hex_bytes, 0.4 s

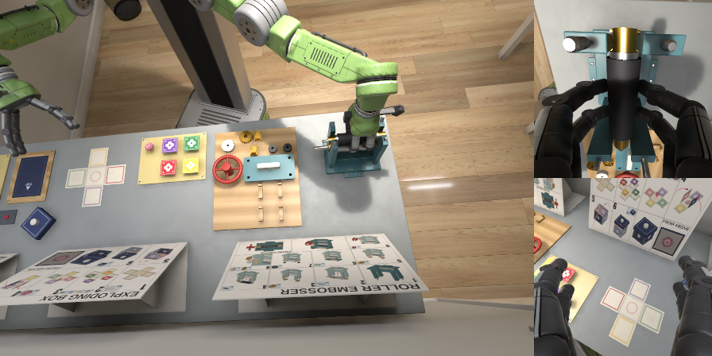R -655 652 370, 36 62 -70, -87 -5 -49, 126, tips 18 -74 147, 18 74 147, -18 74 147, -18 -74 147. L 158 795 394, 0 100 0, 5 0 -100, 29, tips 19 22 145, 18 -23 145, -18 -23 145, -18 22 145. Base. Camera 918, -11 94 34, 99 12 0

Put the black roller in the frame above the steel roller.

80080080080080080000080080080080080080080080080080080080080680A7FA800800800BCC80199B8CA8005B89468005BA946800A40943800800800
